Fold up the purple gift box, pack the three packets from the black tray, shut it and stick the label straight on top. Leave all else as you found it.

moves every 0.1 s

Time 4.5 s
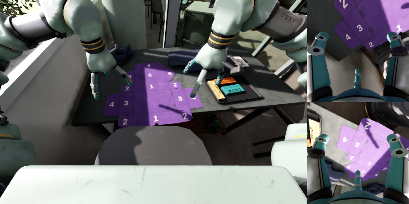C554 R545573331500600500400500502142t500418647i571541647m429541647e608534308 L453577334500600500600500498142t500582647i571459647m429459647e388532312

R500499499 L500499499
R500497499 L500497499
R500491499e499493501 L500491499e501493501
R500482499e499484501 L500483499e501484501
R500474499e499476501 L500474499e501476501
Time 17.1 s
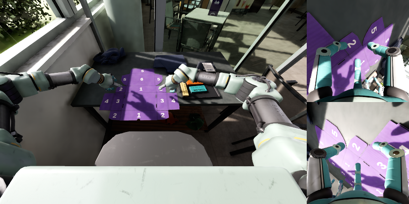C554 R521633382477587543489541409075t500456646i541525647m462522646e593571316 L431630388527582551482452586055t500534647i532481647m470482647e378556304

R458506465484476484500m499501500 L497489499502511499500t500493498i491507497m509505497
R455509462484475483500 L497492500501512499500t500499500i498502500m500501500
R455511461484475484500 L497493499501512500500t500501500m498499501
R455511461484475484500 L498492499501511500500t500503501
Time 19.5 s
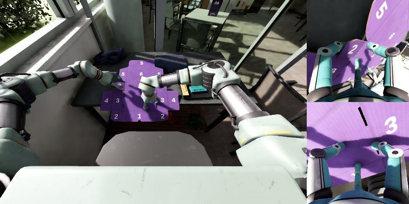C554 R492644357501597525549521416074t500455647i540523647m462522647e557562329 L437629390549580535528448581052t500534647i530483647m471483647e383561308

L526473493496497512500
L532478495495496517500e525459524
Re501507498 L535484497494495519500e537459529
L537490499495494520500i497501499e546464532
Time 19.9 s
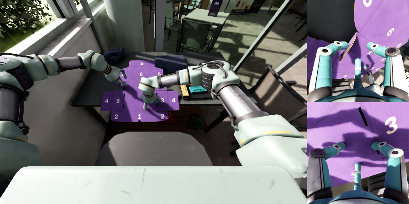C554 R492645357501597525549521416074t500455647i539523647m462522647e557563329 L448623388530590532533459585053t500534647i531482647m471483647e389548315

Ri497497500m495501500 L537497500495494518500
Rt500499500 L536503502497496514500
L534508503498498508500i497501499
L530515504499499504500
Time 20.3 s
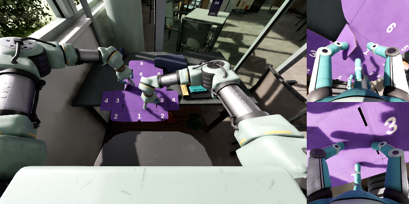C554 R492644357501597525549521416074t500455647i539523646m461522646e556563329 L460624389514594530535467588052t500534647i530483646m471483647e405541324

Ri497497501 L526519504
L518517504
L511511503i498501500
Rm495502502 L505505501
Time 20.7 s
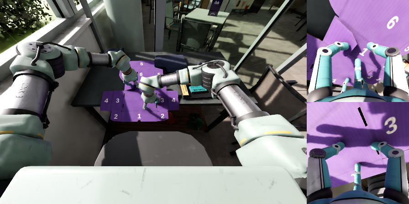C554 R492644357501597525549521416074t500455647i539523646m461522646e556563329 L466630390513595529535468588051t500534647i528484646m471483647e412545327

hold
Rt500501500
Li500500501
hold
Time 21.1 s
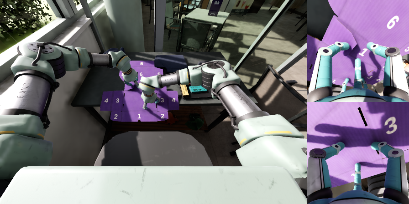C554 R492644357501597525549521416074t500455647i539523647m461522646e556563329 L466630390514595529535468588050t500534647i528484647m471483647e413545327

hold
Li500499500
Rm495503502 Li501499500
L499501501
L498501501
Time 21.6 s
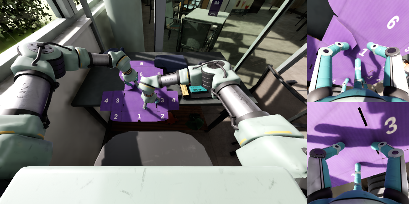C554 R492644357501597525549521416074t500455647i539523647m461522647e556563329 L466630390514595529535468588051t500534647i528483647m471483647e413545327

R501508501i496497500m494503501
Li502499500
hold
hold
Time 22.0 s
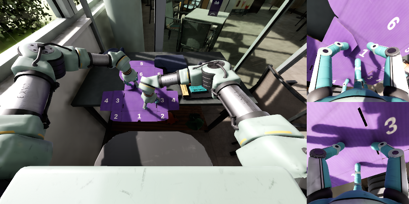C554 R492644357500597525549521416074t500455647i539523646m461522647e557563329 L465630390514595529535468588051t500534647i529483647m471483647e413546327

L490482495
Ri497496501 L480464490i501500500
R501508501498500500500t500499500 L467453487500500498500
R500508502495500500500 L461457484499501496500
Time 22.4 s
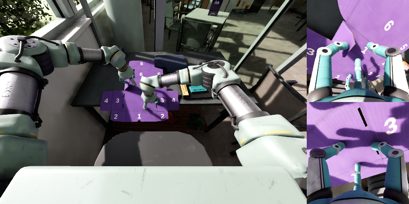C554 R492644357501597524549521415074t500455647i539523646m461522646e556563329 L459621388514594530535467588052t500534647i530483647m471483647e405539324

R500508502491500501500 L456473475496502492500i499500500
R500508502490500501500 L455489463492502488500
R500509502489500501500 L455505450488502484500
R500509502489500501500m495504501 L457514443487502482500
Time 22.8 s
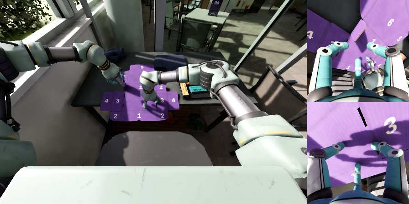C554 R492644357501599512549510413074t500455646i539523647m461522646e555563329 L444615376527594522533470590052t500534647i529483647m471483647e385538311

R501509501489500501500 L463521437490502483500
R501509501491500501500i498496500 L469525435493502486500e454523448
L476528435497501489500e461520448
L481531438500501491500e467518449
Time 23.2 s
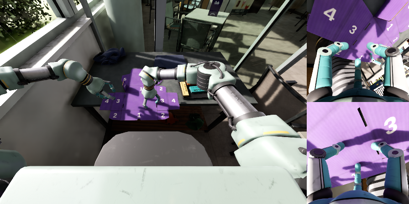C554 R493644358501600500549500413074t500455646i539523647m461523646e553564329 L432624354544589512530473592052t500534647i529483647m471483647e368547292

L486534446501500493500
R501508498500499501500 L490535458501500494500
L495536475
L500536488
